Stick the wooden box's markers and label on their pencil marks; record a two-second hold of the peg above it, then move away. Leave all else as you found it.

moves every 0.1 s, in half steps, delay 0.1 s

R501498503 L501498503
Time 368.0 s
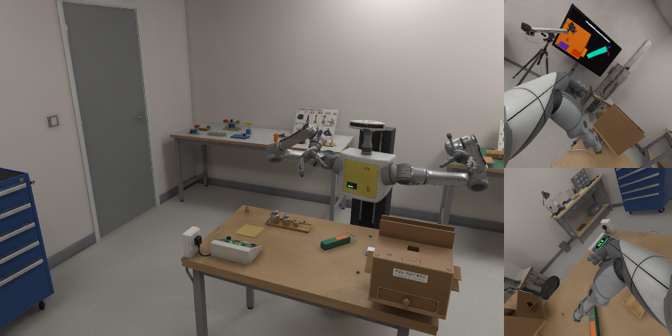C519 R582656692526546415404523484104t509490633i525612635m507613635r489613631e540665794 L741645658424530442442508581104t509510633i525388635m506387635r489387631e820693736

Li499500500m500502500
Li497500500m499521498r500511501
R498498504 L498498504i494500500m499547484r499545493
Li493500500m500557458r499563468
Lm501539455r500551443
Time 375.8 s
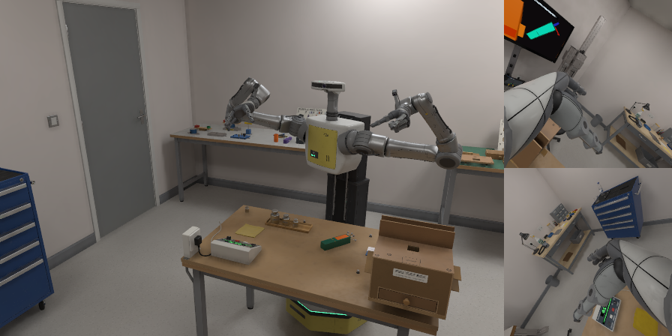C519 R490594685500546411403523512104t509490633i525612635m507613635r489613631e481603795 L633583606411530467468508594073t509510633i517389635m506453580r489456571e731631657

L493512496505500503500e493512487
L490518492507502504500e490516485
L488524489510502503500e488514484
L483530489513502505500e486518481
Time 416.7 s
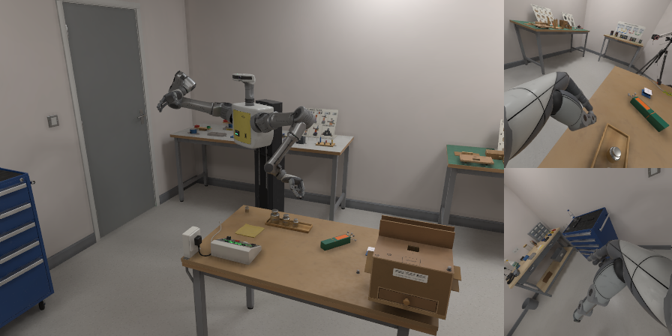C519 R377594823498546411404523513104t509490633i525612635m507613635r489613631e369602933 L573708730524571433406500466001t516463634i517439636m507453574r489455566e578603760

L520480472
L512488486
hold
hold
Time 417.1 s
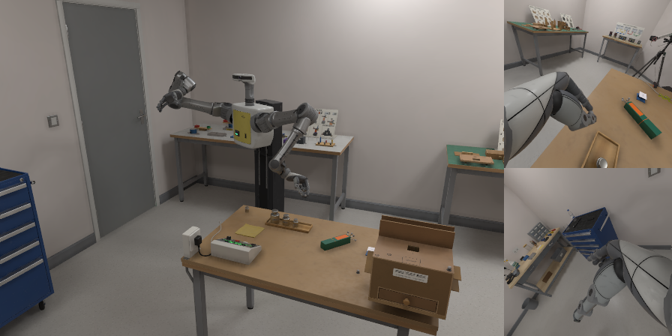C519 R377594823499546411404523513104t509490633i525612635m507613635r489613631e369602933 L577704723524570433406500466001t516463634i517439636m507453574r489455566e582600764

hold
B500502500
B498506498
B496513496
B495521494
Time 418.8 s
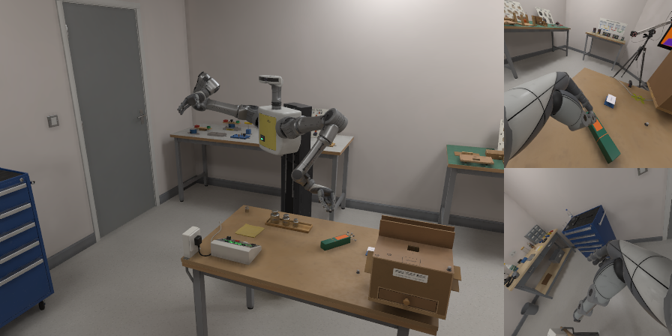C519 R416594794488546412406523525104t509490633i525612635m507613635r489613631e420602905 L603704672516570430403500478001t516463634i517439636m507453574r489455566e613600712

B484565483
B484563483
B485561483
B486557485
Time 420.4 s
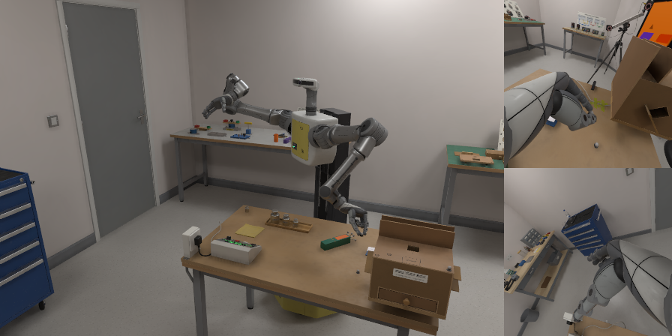C519 R454594759477546414410523537104t509490633i525612635m507613635r489613631e473602868 L623703613507570429400500491001t516463634i517439636m507453574r489455566e638600651

hold
L482478515
L460454531
L450432520
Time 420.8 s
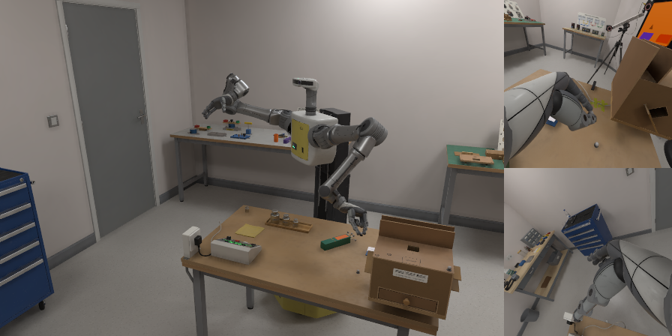C519 R454594758477546414410523537104t509490633i525612635m507613635r489613631e473602867 L621702614507570429400500491001t516463634i517439636m507453574r489455566e638600651

L446416495
L452416467
L464422441
L475430422
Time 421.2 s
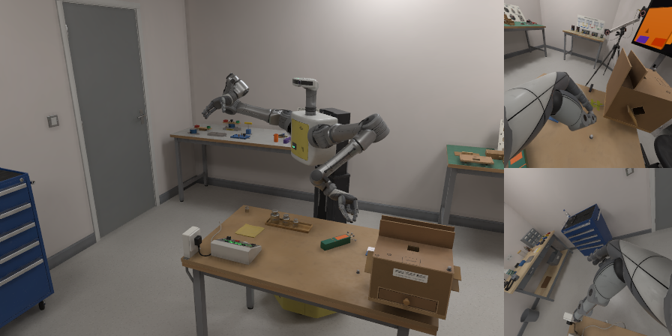C519 R454594759477546414410523537104t509490633i525612635m507613635r489613631e473602868 L610686613507570429400500490001t516463634i517439636m507453574r489455566e642596654

L484438413497502501500
L492448407
L497458402
L503468399
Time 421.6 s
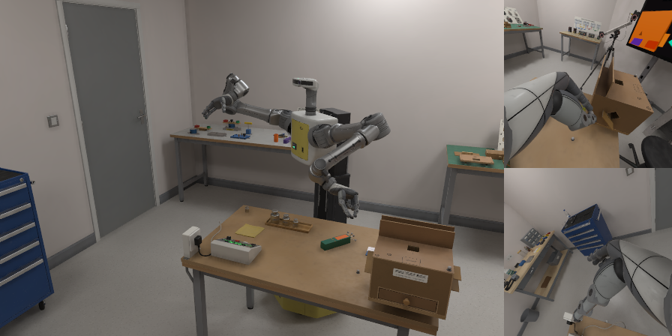C519 R454594758477546414410523537104t509490633i525612635m507613635r489613631e473602868 L606673594506571429400500491001t516463634i517439636m507453574r489455566e643595655

L510478396
L517488395
L521496400
L524504411497504501500
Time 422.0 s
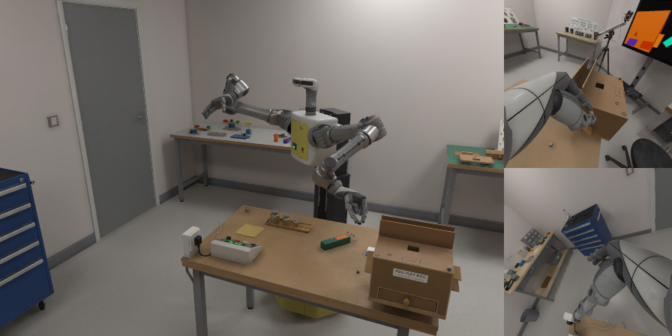C519 R454594759477546414410523537104t509490633i525612635m507613635r489613631e473602868 L608668570507571429400500491001t516463634i517439636m507453574r489455566e637597652

L524510424
L520510443
L515510460
L511504481
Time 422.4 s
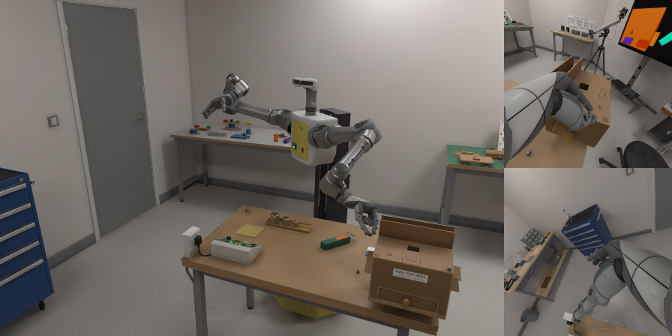C519 R454594758477546414410523537104t509490633i525612635m507613635r489613631e473602868 L612671553506570429400500492001t516463634i517439636m507453574r489455566e631601648

hold
L503496504
hold
L501500498
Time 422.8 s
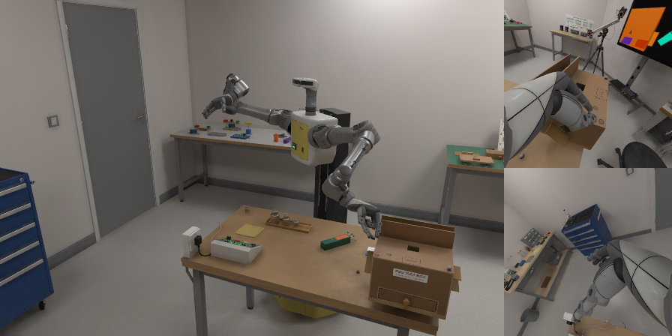C519 R454594759477546414410523537104t509490633i525612635m507613635r489613631e473602868 L613672550505570429400500492001t516463634i517439636m507453574r489455566e630602647

L503508486
L504514472e465518485
L503518465
L502518467
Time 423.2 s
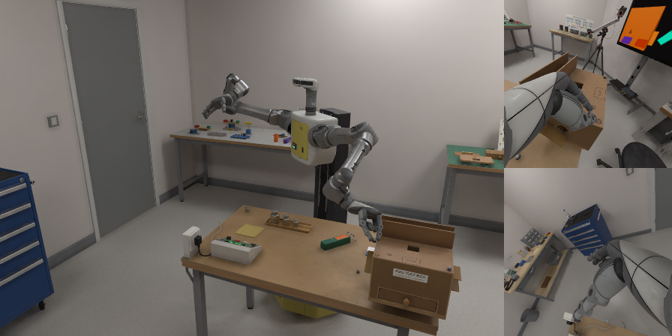C519 R454594759477546414410523537104t509490633i525612635m507613635r489613631e473602868 L614674546505570429400500492001t516463634i517439636m507453574r489455566e626604646

L506522473
L505526482
L503522495
L502514501
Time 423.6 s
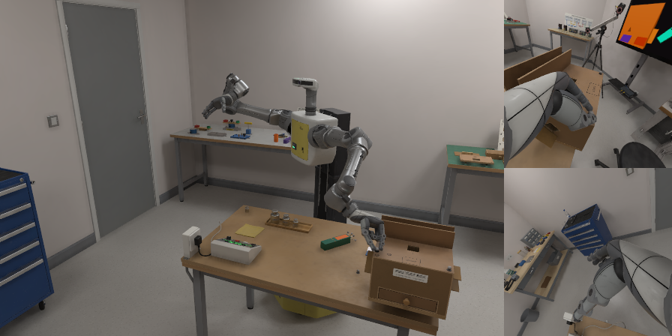C519 R454594759477546414410523537104t509490633i525612635m507613635r489613631e473602868 L614680540505570429400500492001t516463634i517439636m507453574r489455566e619609644

L501506503
L501502503
hold
L501500503501500498500
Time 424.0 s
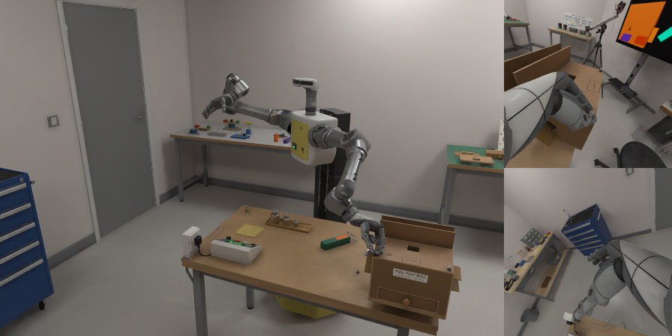C519 R454594759477546414410523537104t509490633i525612635m507613635r489613631e473602868 L614682539505570429400500492001t516463634i517439636m507453574r489455566e618611643

hold
hold
Lt500496499i501503499
Lt500499500i500501500
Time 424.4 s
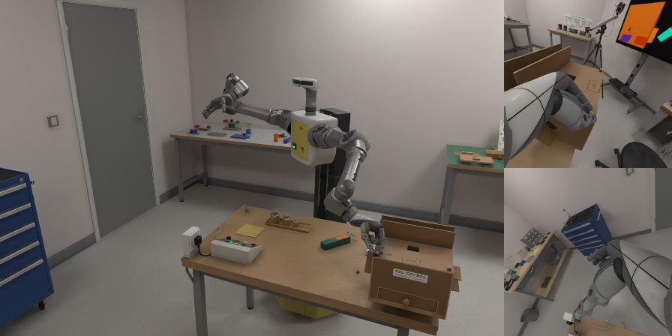C519 R454594759477546414410523537104t509490633i525612635m507613635r489613631e473602868 L614682539506570429400500492001t516463634i517439636m507453574r489455566e618611643

Lt500501500i500499500
hold
Lt500501500i500499500
Lt500501500i500499500
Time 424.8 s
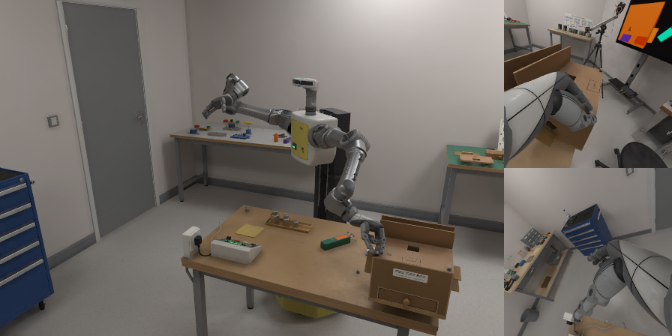C519 R454594759477546414410523537104t509490633i525612635m507613635r489613631e473602868 L614682539506570429400500492002t516464635i517438636m507453574r489455566e618611643

Lt499504500i499497500
Lt499507500i499493500m500500502r500500502
Lt499507500i499494500r500501503
Lt500503500m500500502r500501504
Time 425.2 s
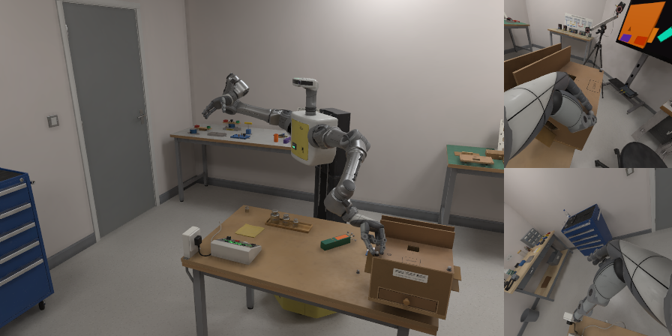C519 R454594759477546414410523537104t509490633i525612635m507613635r489613631e473602868 L614683539506570429400500492007t516467634i517435636m507453575r489456567e618611643

L502496505t500498500m500500502
L503488504m500500502r500500502
L501480503m500500502
L501474503t500499500m500500502
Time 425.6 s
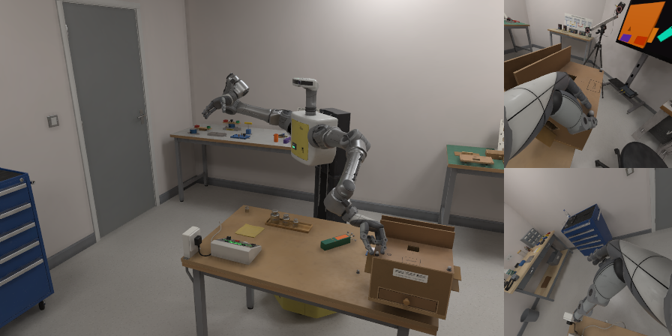C519 R454594759477546414410523537104t509490633i525612635m507613635r489613631e473602868 L614682539506570429400501492010t515469634i516431636m507453578r489457571e618611643

L503474504
L503482504
Li500501500
hold
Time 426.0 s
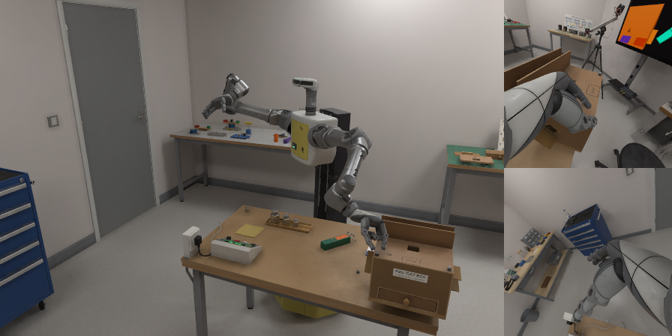C519 R454594759477546414410523537104t509490633i525612635m507613635r489613631e473602868 L614678539506570429400500492010t516468634i516431636m507453580r489456571e620609644

hold
Lt501496500i501505500
Lt501495500i501507500
Lt501495500i501507500
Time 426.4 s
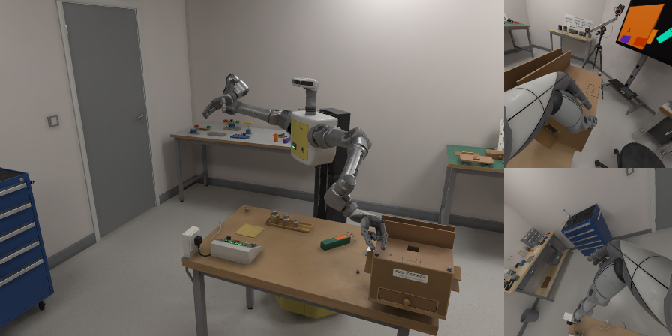C519 R454594758477546414410523537104t509490633i525612635m507613635r489613631e473602868 L614678539506570429400501492008t516467634i517433636m507453580r489456571e620609644

Lt501495500i501507500
Lt501496500i501507499
Lt501496500
L501500503t501496500
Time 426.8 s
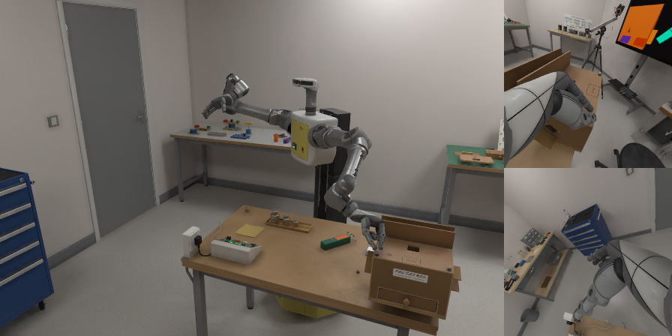C519 R454594759477546414410523537104t509490633i525612635m507613635r489613631e473602868 L614678539506570429400500492000t517460634i518442636m507453580r489456571e620609644

L499508502t501495500
L499512502t500499500
L501512503t501493498i501507498m500500499r500500499
L503508504t500495498i500506498m500500497r500500497
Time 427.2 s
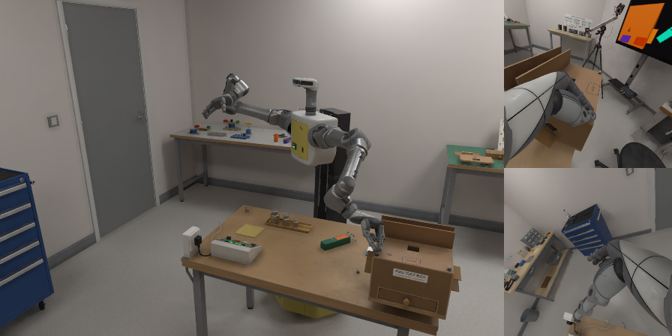C519 R454594759477546414410523537104t509490633i525612635m507613635r489613631e473602868 L614680539506570429400500492000t517457635i518443636m507453580r489456571e619610643

Lt501493497i501508497
Lt501492497m500500497r500500497
Lt501492498i501507498
Lt501492498
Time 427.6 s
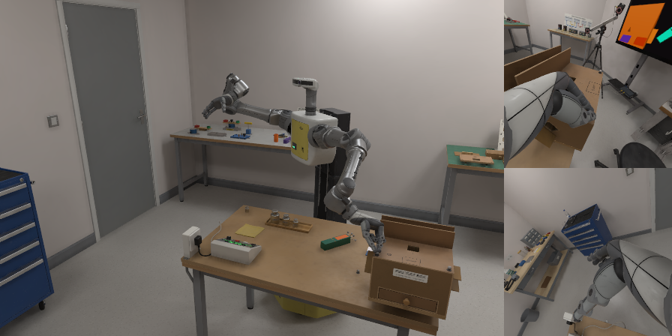C519 R454594759477546414410523537104t509490633i525612635m507613635r489613631e473602868 L614681539506570429400500492000t517458634i518445635m507453576r489456568e618611643

hold
hold
L501492503t501491497i501507497r500499500
L501478503t501491497
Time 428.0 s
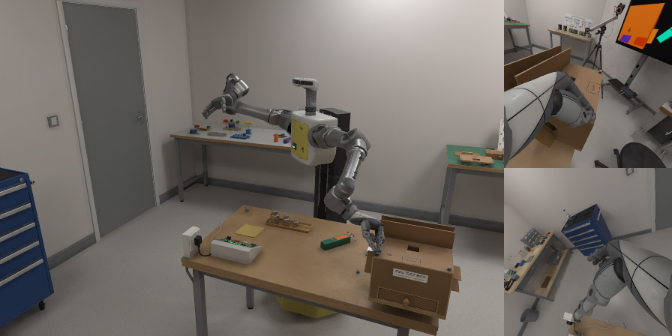C519 R454594759477546414410523537104t509490633i525612635m507613635r489613631e473602868 L614680539506570429400500492000t517458635i518446635m507453575r489456567e618611643

L501462503t501491497
L502448505t501491497i502509497m500500499r500500499
L502438513t501490497i502510497m500500498
L504430523t501489496i502511496r500500498
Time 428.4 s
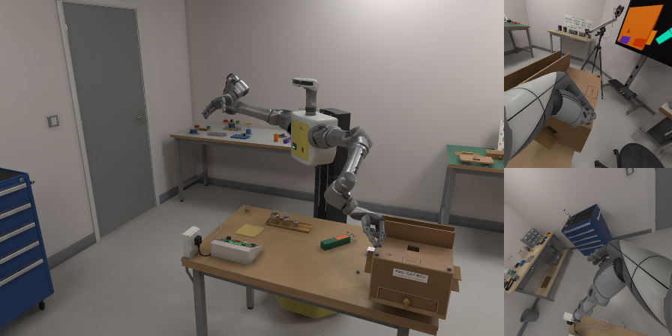C519 R454594758477546414410523537104t509490633i525612635m507613635r489613631e473602868 L614674539506570429400500492000t517457634i518445635m507453575r489455567e621607644

L504424543t501487496i501512495m500500498
L503422561t501486495i501513495
L506432576t502485495i503514495m500500498r500499499
L506448588t500493498i501507498m500500497r500499497
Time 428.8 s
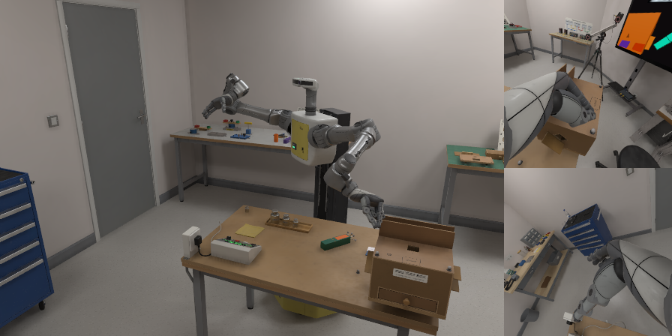C519 R454594758477546414410523537104t509490633i525612635m507613635r489613631e473602868 L614658548506570429400500493000t517457634i518445635m507453573r489455565e633599649

L504470596t501497499i500501500m500500498r500499498
L506492601t501497499i499499500m500500503r500501502e554490530
L505520599500498500500t501495498i500502499r500501504
L506544592t501496498i500502499m500500504
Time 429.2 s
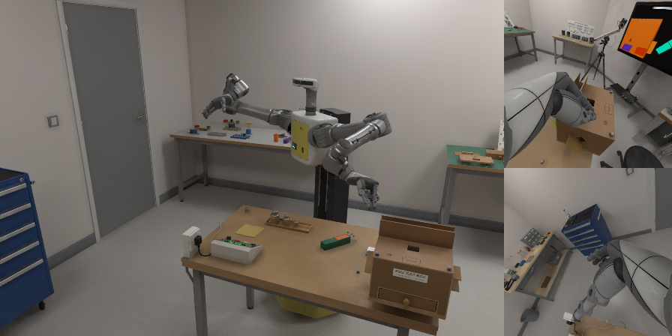C519 R454594759477546414410523537104t509490633i525612635m507613635r489613631e473602868 L615651568506569428400500493000t517458635i518445635m507453571r489455563e647594657

L506562584t501497499i500499500m500500503r500501503
L504572575t501495499i500499500m500500503
L504582566i500499500
L504588559t501495499
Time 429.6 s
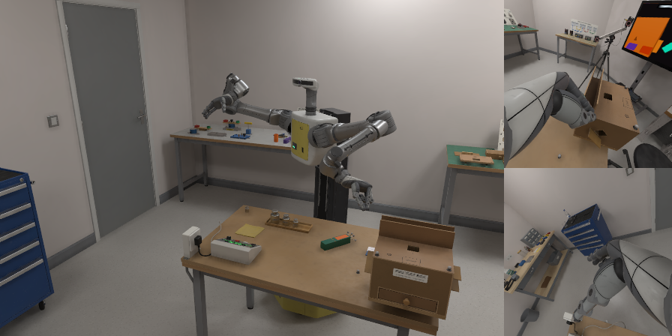C519 R454594759477546414410523537104t509490633i525612635m507613635r489613631e473602868 L616663586506569428400500492000t517459635i519447635m507453576r489456568e652593660

L503592552t501496499i500498501r500500501
L503594548m500500501
L504596543t501497499r500500501
L502594538502500501500t501495498i500503499m500500499r500500499
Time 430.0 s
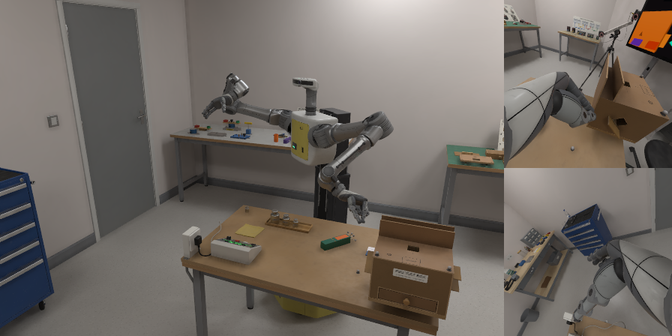C519 R454594759477546414410523537104t509490633i525612635m507613635r489613631e473602868 L617684598506569428400500492000t517458635i519445636m507453577r489456569e645595656

L504594534t501495498m500500498r500499498
L503594531m500500497
L501598530i501502499r500499498
L502596529m500500498e426556468
